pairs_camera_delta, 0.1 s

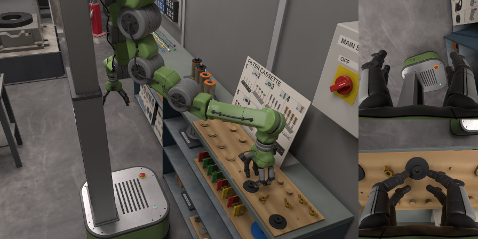R 281 214 1145, -3 82 56, -36 -54 76, 35, tips 19 -25 147, 18 26 146, -18 26 146, -18 -25 147. L -386 -105 1920, -3 82 57, 100 2 1, 126, tips 18 74 147, 18 -74 147, -18 -74 147, -18 74 147. Base. Camera 1622, 3 -82 -57

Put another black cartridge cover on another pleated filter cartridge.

R: position x=-1 y=+12 z=+8 grip=-7 thumb thumb_x=+0 thumb_y=+3 thumb_z=+0 index index_x=+0 index_y=-3 index_z=+0 middle middle_x=+0 middle_y=-3 middle_z=+0 ring ring_x=+0 ring_y=+3 ring_z=+0 | L: position x=+0 y=+0 z=+0 | base forward=+0 left=+0 turn_left=+0.0
